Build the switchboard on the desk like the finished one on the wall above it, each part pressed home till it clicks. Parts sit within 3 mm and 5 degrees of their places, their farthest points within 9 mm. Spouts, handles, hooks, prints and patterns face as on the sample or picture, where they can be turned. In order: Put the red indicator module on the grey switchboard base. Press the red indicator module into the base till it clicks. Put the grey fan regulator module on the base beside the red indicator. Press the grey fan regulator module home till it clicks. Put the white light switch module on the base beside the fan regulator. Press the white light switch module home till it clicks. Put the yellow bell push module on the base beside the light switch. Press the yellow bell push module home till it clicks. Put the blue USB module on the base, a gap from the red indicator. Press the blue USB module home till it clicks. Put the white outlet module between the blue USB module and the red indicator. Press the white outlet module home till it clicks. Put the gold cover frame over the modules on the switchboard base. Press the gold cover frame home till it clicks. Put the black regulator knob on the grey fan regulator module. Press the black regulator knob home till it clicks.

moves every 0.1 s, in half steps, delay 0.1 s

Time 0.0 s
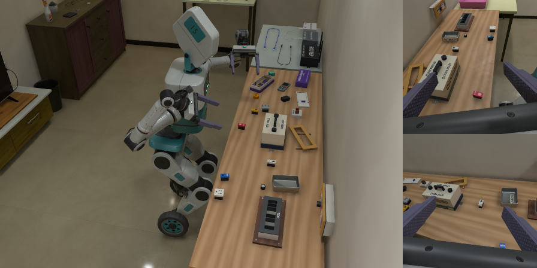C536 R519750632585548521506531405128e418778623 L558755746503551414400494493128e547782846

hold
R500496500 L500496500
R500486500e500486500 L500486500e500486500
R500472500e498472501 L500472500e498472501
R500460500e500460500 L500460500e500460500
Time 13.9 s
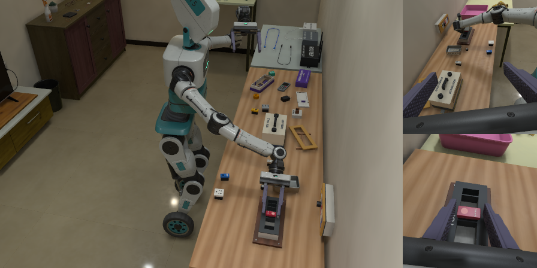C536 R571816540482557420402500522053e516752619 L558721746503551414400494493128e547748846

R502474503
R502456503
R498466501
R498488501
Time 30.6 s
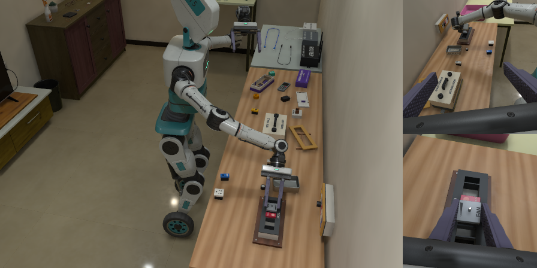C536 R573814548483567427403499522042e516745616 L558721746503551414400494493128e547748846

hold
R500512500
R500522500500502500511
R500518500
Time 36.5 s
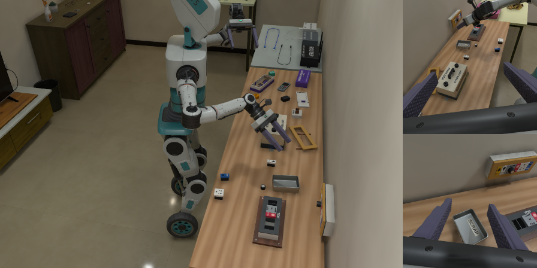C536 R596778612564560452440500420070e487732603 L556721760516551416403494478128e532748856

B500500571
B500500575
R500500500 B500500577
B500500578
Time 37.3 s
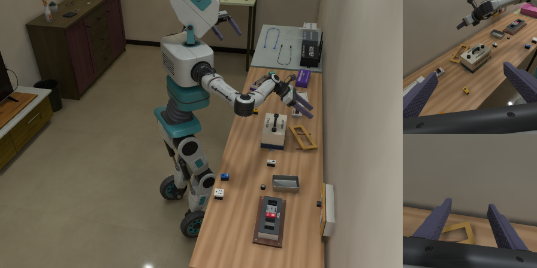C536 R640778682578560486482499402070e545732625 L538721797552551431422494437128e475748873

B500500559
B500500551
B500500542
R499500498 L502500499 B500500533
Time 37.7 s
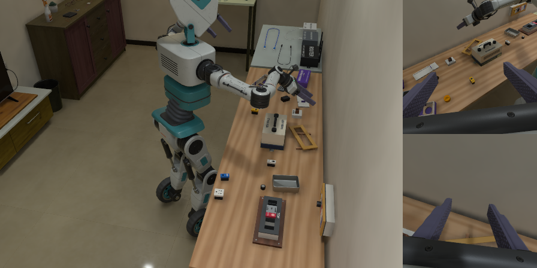C536 R647778713580560499500500400070e565732641 L527721809563551441434494425128e450748872

B500500522
R500500497 B500500511
R500500497 L502500499 B496500499
R500500497 B487500486
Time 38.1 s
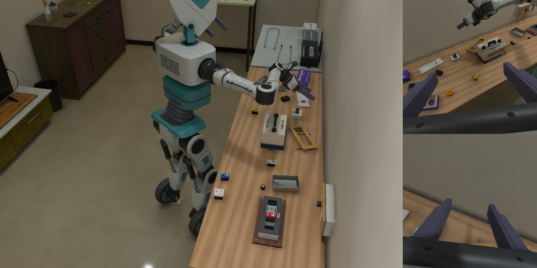C536 R648778723580560504505500400070e572732649 L523721812566551445439494421128e441748870

B475501472
R496498495502502499500 L497498492 B463501459
R496498495 B452502448
B444503439
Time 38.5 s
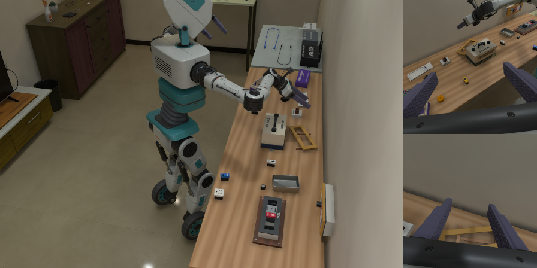C536 R636778697580560496495500400070e556732635 L521721798560551438431494428128e443748866

R498498497 B440504433
B438504431
B437504431
R500500500 B440504434
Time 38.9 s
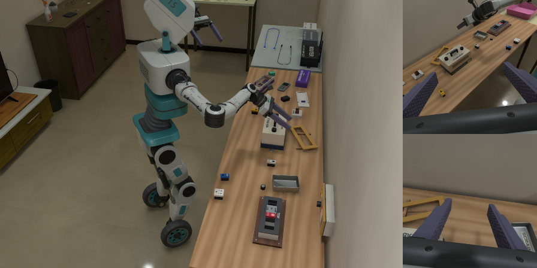C536 R601778648577560480474500403070e512732604 L509721771546551428418494443128e447748853

B446503440
L502500503 B454502449
B464502460
R502500503 B475501472
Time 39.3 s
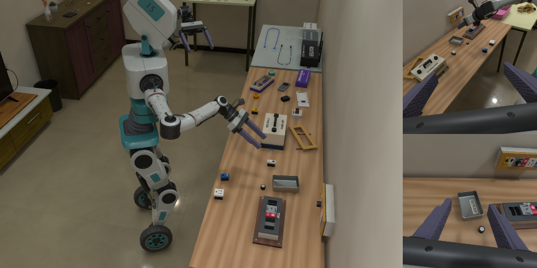C536 R565777613573560467458500409070e466732584 L495721750533551421409494458128e449748841

R504500505 L502502503 B487500486
R506502505 L502502503
hold
hold
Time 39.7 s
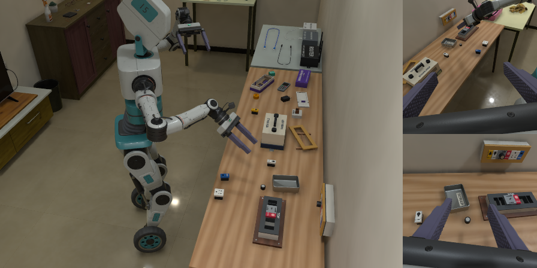C536 R556778607571560464455500411070e453732580 L492721746530551420408494461128e448748838

hold
hold
hold
R502502503500500500476
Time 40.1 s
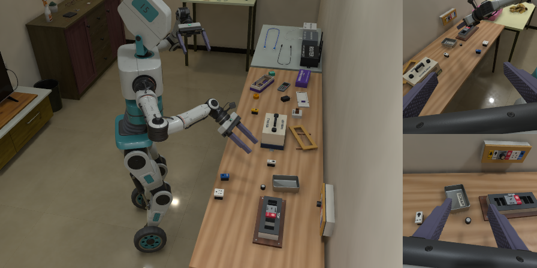C536 R557778607571560464455500411070e454732580 L492721746530551420408494462128e448748838

R514516515501496502500
R527532530501494502500
R541548547501490504500
R549560558501488504500
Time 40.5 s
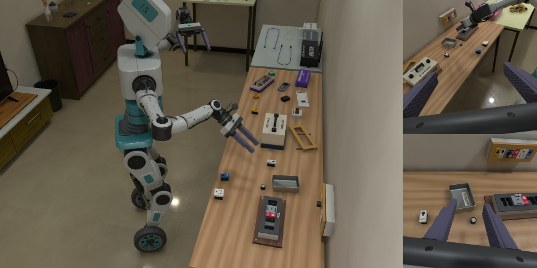C536 R561782612572561466458500409046e457732582 L492721746530551420408494461128e448748838

R554564562502486503500
R555564563504486505500
R555566563502486506500
R555566563501486504500
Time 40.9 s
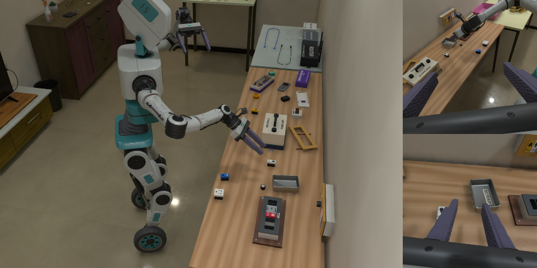C536 R573796625572564475467500406046e472735589 L492721746530551420408494461128e448748838

R550566560502486503500e557516545
R545566553502488503500
R531556534501492502500
R513544518501494502500
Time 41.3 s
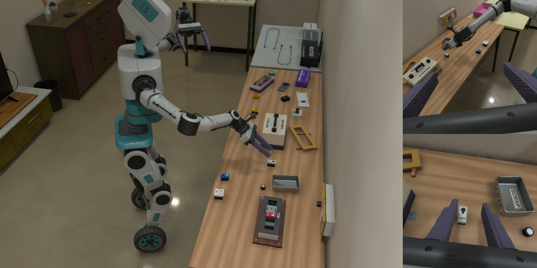C536 R584812638572567482476500403046e486740600 L492721746530551420408494461128e448748838

R505522506
R501506502
hold
hold
R506520498500500500487
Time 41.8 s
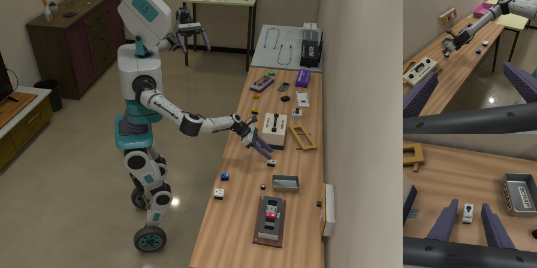C536 R584815639572567483477500403046e486742601 L492721746530551420408494462128e448748838

R512538496
R515542496
R513536498
R507522500
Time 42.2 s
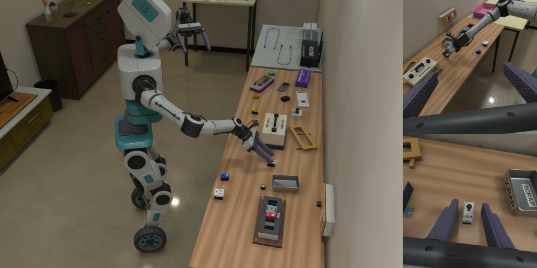C536 R587822638572567483477500403035e488745603 L492721746530551420408494461128e448748838

hold
hold
R500498500500500500467
hold
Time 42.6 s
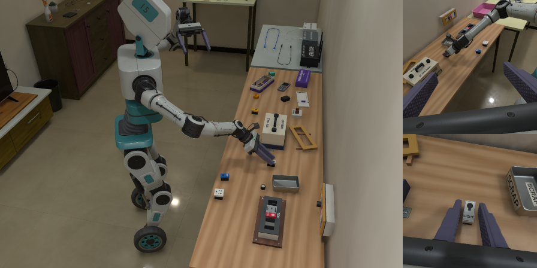C536 R587824638572567483477500403033e489746604 L492721746530551420408494462128e448748838

hold
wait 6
R502500499
hold
hold
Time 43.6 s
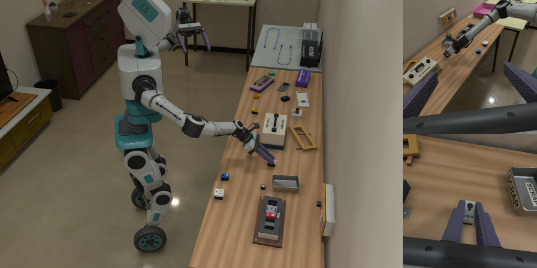C536 R588824638572567483477500403020e489746604 L492721746530551420408494462128e448748838

hold
R498478494
R496454481e487474480
R494444452e475466466
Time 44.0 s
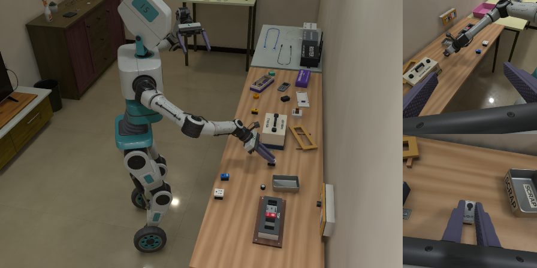C536 R588821637573567483477500403020e488745604 L492721746530551420408494462128e448748838

R491448424e458466454
R489454408500500500500
R488458404
R486464402
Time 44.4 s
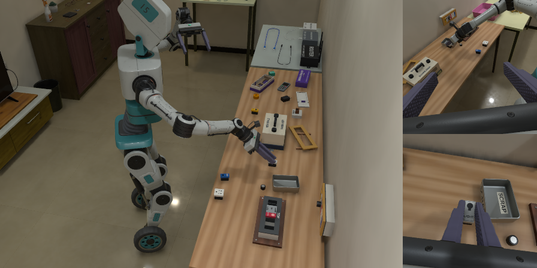C536 R585810620572567483477500403020e480738594 L492721746530551419408494462128e448748838

R487470400
R488474398
R487480400
R486486398
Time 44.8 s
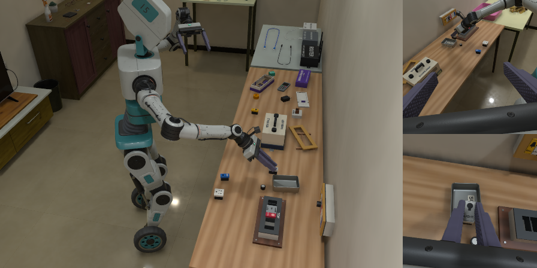C536 R583804599572567483477500403020e468735586 L492721746530551419408494462128e448748838

R486492395
R486498395
R486504395
R487510400
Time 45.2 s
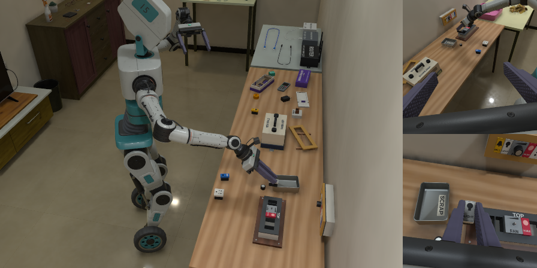C536 R579802576572567483477500403020e460735583 L492721746530551419408494462128e448748838

R487518407
R491526434
R495528464
R499518486
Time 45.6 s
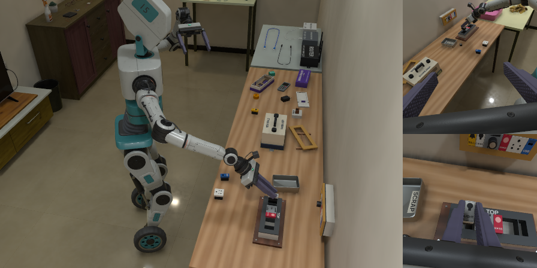C536 R577807559572567483477500403020e458735582 L492721746530551420408494462128e448748838

R499506496
hold
hold
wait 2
R500512503500498500500
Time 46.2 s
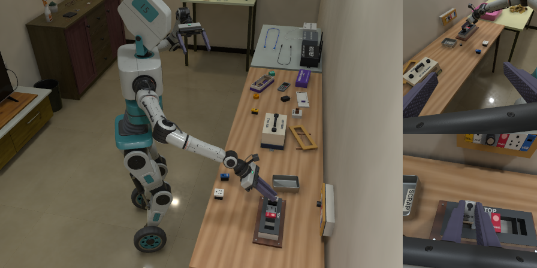C536 R577808558572567483477500403020e459736583 L492721746530551420408494462128e448748838

R500526503
R498530501500498500500e512500503
R500524500
R500510500
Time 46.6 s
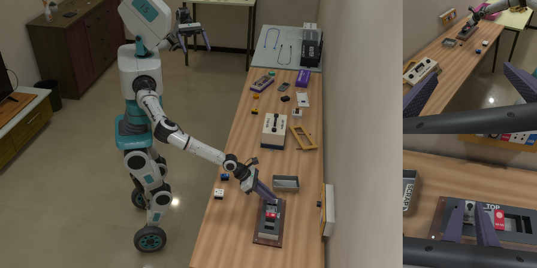C536 R577814558573567484479500402020e462736583 L492721746530551420408494462128e448748838

hold
hold
hold
R501506502
R501510502500500500512
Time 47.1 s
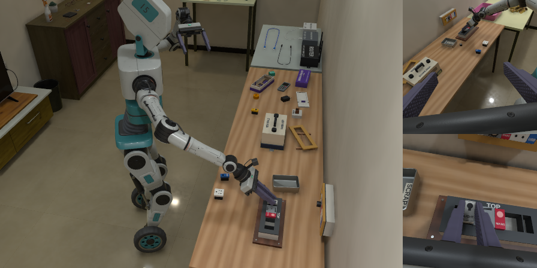C536 R577814558573567484479500402020e462736583 L492721746530551420408494462128e448748838

R500510500
hold
hold
R500496500
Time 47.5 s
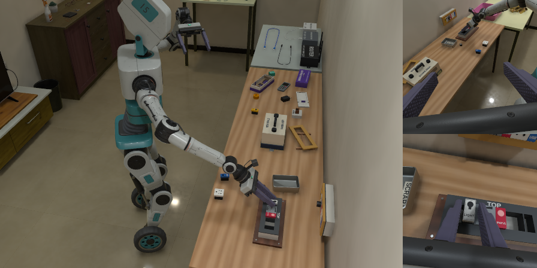C536 R577816558573567484479500402032e462737584 L492721746530551420408494462128e448748838

R498474501
R500456500
R502466499
R500488500
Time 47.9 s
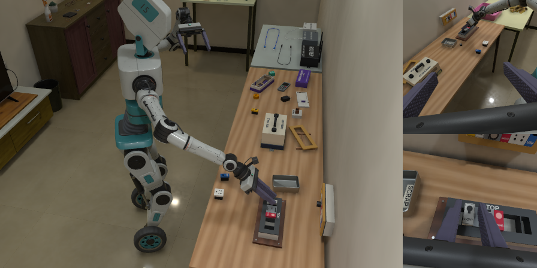C536 R577810558573567484479500402032e460735583 L492721746530551420408494462128e448748838

hold
R500500500500500500468
hold
hold
hold
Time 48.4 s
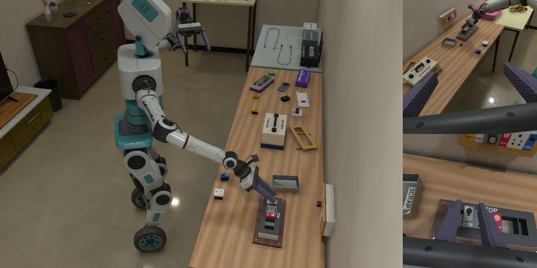C536 R577809558573567484479500402032e460735583 L492721746530551420408494462128e448748838

hold
hold
R500504500
R498518501
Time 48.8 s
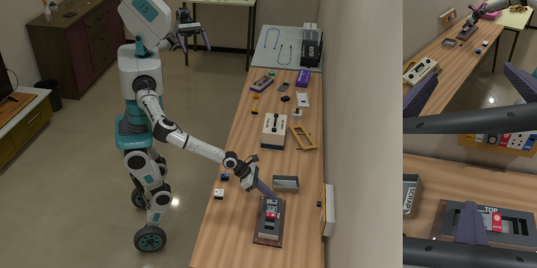C536 R577809558573567484479500402000e460735583 L492721746530551420408494462128e448748838

R497534502
R496540501
R493544500
R493556500
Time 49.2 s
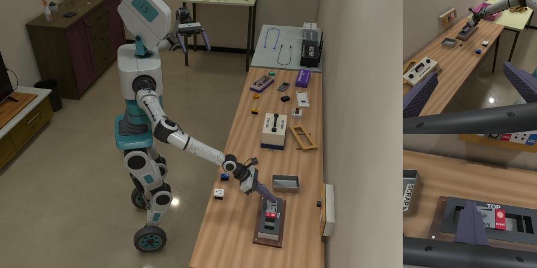C536 R577814558573566484479500402000e461736583 L491721746530551419408494462128e448748838

R490568500
R490572500
hold
hold
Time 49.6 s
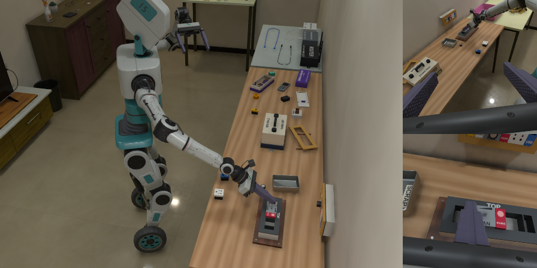C536 R577815558577562483478501402000e462738584 L490721747531551419408494462128e448748838

R502510496501500504510
R497510500501500504505 L505502496
hold
hold
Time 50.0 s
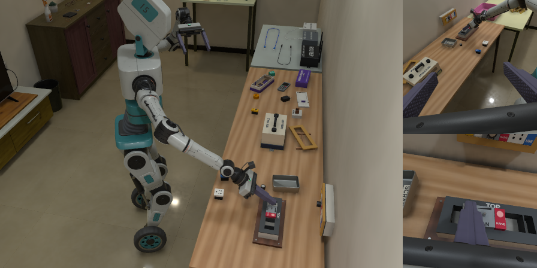C536 R578816557578561484479501402000e462738584 L492721746530551420408494462128e448748838

hold
hold
R498508501
R498506501
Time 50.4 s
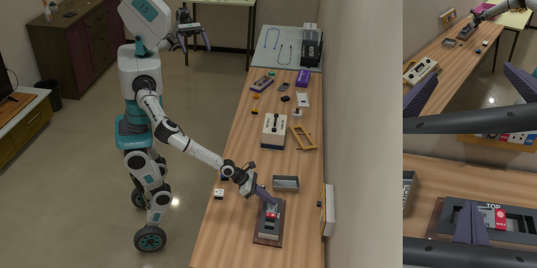C536 R577816557577562484478501402000e462738584 L492721746530551419408494462128e448748838

R498504501 L502500499500500500460
R496488505 L513512500500496500460
R495464514501498502540 L531532504502490499460
R488444537500490500540 L547552509502486499500
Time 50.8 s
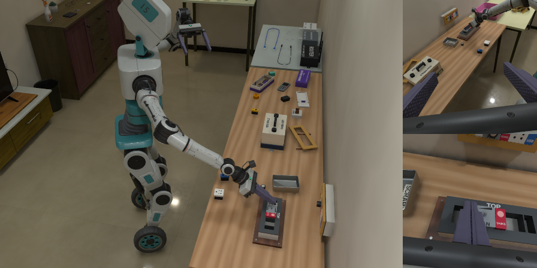C536 R577814558576563484479501402000e461737583 L494723746532551420409494460128e448749838

R475440566499482498540 L562568513503480500500
R469448588499478496540 L571576514503478500460
R465458599499476496540 L572578513502476499460
R463464603500474497540 L574578515502476499478
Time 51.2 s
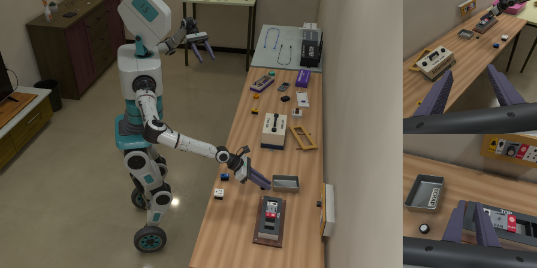C536 R571802573579561494492500400030e450734579 L507738749543552426415495447056e444755838

R464464605500474497530 L574578515503476500500
R464464605502474496500 L574578515503476500500
R464466605502472496500 L574578515504476499500
R463468603500472497500e468502497 L572578513504476499500e501514492
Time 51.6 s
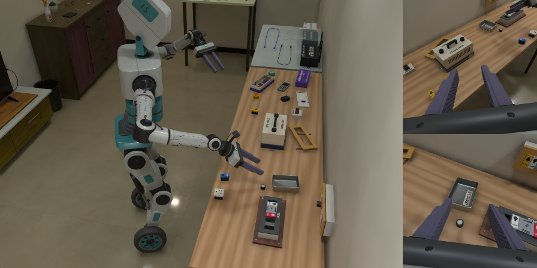C536 R563794595580559509510500401070e439732578 L524755752555554436426496433045e441762837

R463468603500474497500 L574578515503476500500e508534477
R464464605502474496500 L574576515503476500500
R463466603503474498500 L574578515503476500500
R464466602503476498500 L574576515503476500500
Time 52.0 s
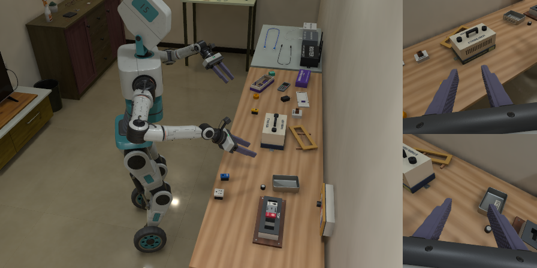C536 R555786617579557524530500404070e433732577 L539772755565555448439498421045e443769832

R464466602500476497500 L574576515503476500500
R464466602500478497500 L574576515503478500500
R465468597503480498500 L574576515502478499500
R470472580503482498500 L571578514502478499500
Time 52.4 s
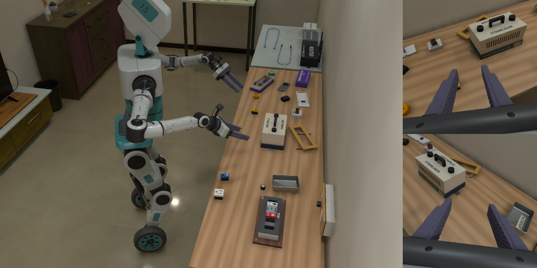C536 R547779639575555537545500411070e432731577 L555789758572556460452499412045e447776824

R479480558502488499500 L571578514501480502500
R488488534500494500500 L570576513501482502500
L564574512502484499500
R500500503500498500500 L546564508502488499500
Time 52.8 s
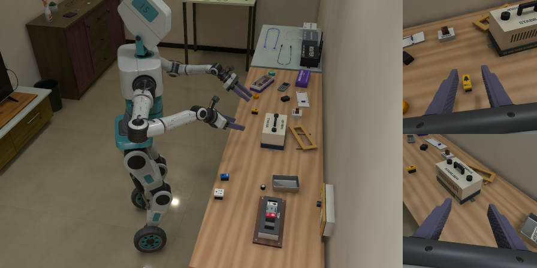C536 R543775650572554543551500414070e434731577 L570806761577557471465500406045e452781814

L526552505
L511532502500496500500
hold
L500500500
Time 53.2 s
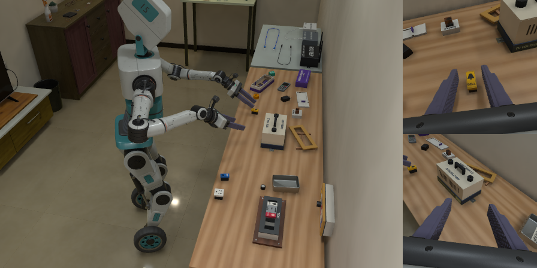C536 R543775650572554543552500415070e434731577 L575816762578557475469500405045e454784808

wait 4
R499502498
hold
hold
L509516498500500500487
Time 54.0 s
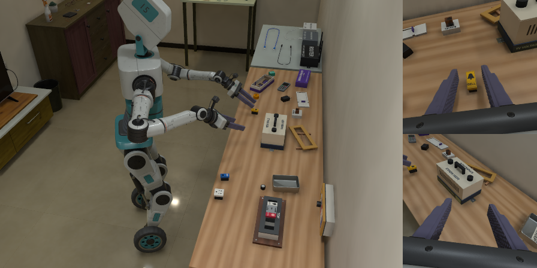C536 R543775650572554543552500414070e434731577 L575816762578557475469500405045e454784808

L515534496500498500500
L516540495
L515534496500498500500
L509518498
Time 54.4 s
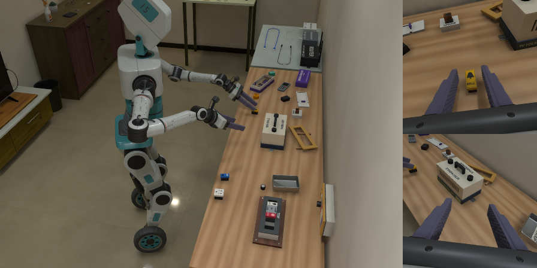C536 R543775650572554543552500414070e433731577 L578822762578557475470500405041e455785805

L503506500
hold
L500500500500500500468
hold
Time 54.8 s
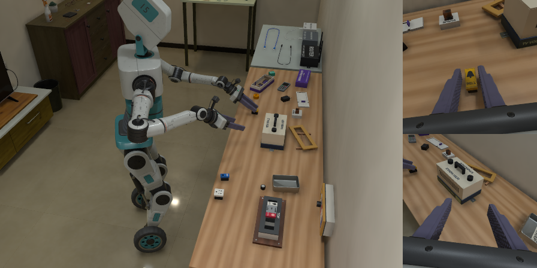C536 R543775650572554543552500414070e433731577 L579824761578557476470500405032e456785804

hold
hold
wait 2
L497478502
L489456508
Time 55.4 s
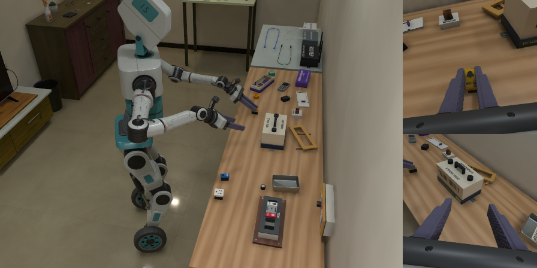C536 R543775650572554543552500414070e433731577 L579824761578557476470500405020e456785804

L474438522500498500500
L459432536
L448434544499498498500
L445438549499496498500
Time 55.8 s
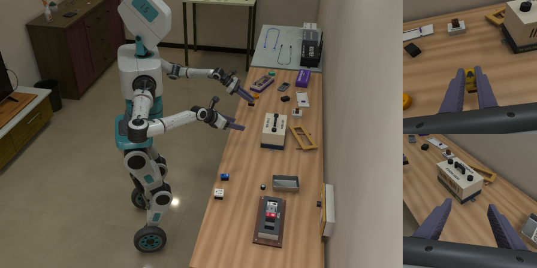C536 R543775650572554544552500415070e433731577 L571808768579557477472500404020e450784814

L441440552
L440440550500498500500
L441440552500496500500
L441442552499496498500
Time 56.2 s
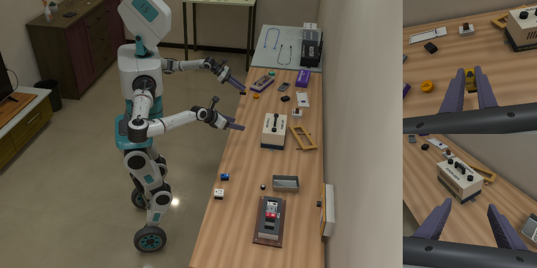C536 R543775650572554544552500415070e433731577 L559797778580556479474500403020e442781823

L443442551499496498500
L447446545
L459458536500498500500
L472472526
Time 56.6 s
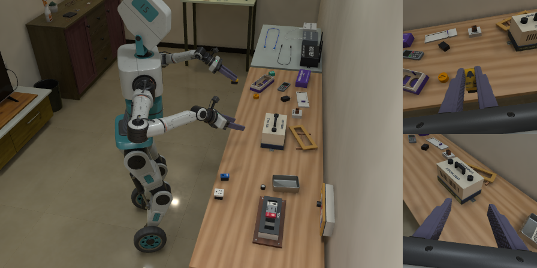C536 R543775650572554544552500415070e433731577 L547784788581555481477500403020e432775834

L487486512
hold
L500500500
hold
hold
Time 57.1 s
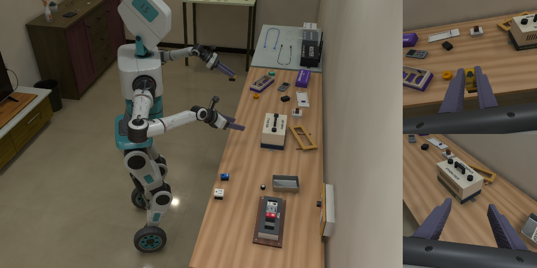C536 R543775650572554543552500414070e433731577 L545782791581555481477500403020e428772837

B500500495
B500500485
B500500474
L500500497 B500500465
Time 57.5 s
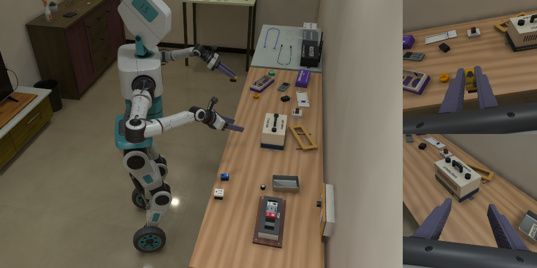C536 R541775646573554541549500413070e431731577 L547782787581555479474500403020e430772836

R499500498 B500500455
B500500447
R499500498 L500500497 B500500439
R499500498 B500500433
